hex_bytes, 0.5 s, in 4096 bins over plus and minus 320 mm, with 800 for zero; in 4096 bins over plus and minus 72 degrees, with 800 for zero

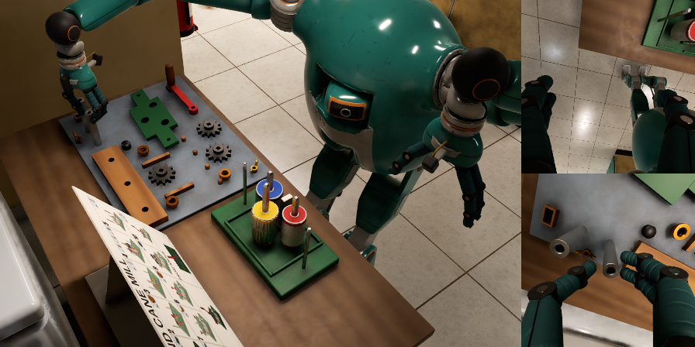R -418 811 972, 0 100 0, 90 0 -43, 28, tips 0 -23 145, 12 23 147, -12 22 147. L 300 622 556, 0 100 0, -70 0 71, 126, tips 0 75 145, 12 -74 147, -12 -74 147. Base. Camera 928, 1 73 69, 100 -2 0

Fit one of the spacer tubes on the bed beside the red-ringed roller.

8018028ED80080280DC62800800800800800800800800800800800800800800800000800800800800800800800800800800800800
